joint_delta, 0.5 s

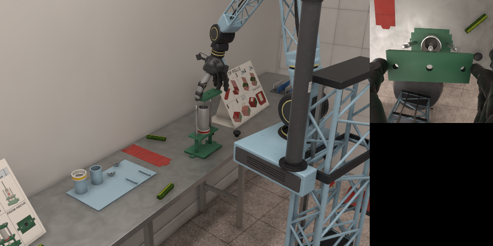R joints -4 7 -8 129 10 33 66, 568 -12 1094, 21 6 -98, 22 -98 -1, 137, tips 0 -84 176, 30 99 175, 0 76 178, -30 100 175. Torso joints 535. Base. Camera -696 1162 1729, 70 -57 -42, -64 -77 -1

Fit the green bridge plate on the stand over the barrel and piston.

R495517503477499506509486t500519504i500500500m500472502r500500500 B500500500
